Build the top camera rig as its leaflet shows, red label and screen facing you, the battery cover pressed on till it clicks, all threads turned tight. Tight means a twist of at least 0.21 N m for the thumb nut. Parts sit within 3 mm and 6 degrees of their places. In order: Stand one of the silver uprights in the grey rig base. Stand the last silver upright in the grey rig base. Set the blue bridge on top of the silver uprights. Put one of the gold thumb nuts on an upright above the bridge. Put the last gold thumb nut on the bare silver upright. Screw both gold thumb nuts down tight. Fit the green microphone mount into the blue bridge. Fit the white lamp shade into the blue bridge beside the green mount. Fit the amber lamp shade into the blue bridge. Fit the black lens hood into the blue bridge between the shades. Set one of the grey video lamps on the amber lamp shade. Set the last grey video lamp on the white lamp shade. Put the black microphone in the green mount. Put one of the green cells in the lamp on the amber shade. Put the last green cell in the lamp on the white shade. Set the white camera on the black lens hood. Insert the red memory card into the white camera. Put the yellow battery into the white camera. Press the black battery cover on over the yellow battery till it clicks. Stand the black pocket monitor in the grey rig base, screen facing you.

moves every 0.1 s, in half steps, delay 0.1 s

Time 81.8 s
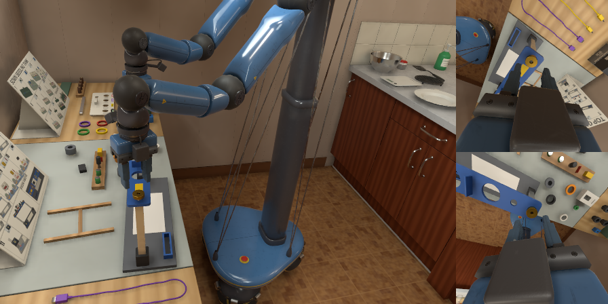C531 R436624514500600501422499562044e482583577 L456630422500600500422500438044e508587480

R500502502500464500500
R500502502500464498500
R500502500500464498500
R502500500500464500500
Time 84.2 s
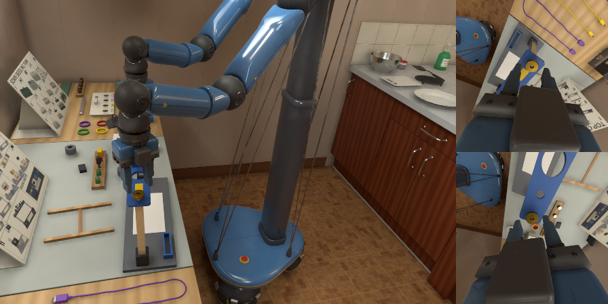C531 R436630514500600500428500431044e482584578 L456630422500600500422500438044e508588481

R500498500
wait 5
L500498500
L498498500
hold
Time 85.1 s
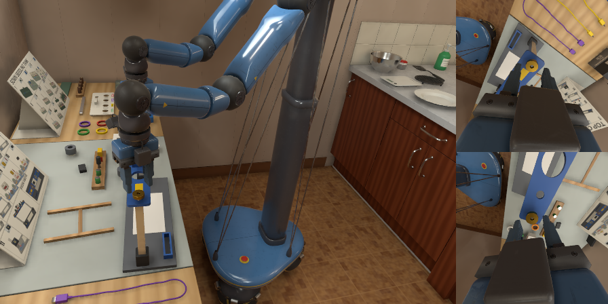C531 R436630514500600500428500431044e482584578 L456630422500600500422500438044e508587480

hold
hold
R500506502498510500500 L502504502500490500500
R502512500498520500500 L502512502500482500500
R502514500500522500500 L500516502500478500500
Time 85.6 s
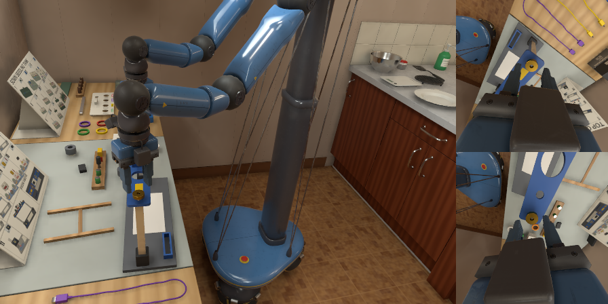C531 R436631515500600500424500435044e483585579 L456631422500600500425500434044e508588481

R500514500500520502500 L500516500500480500500
R500522500500516502500 L500524500500486500500
R502530500500508500500 L500530500
R500520500 L500520502500498500500
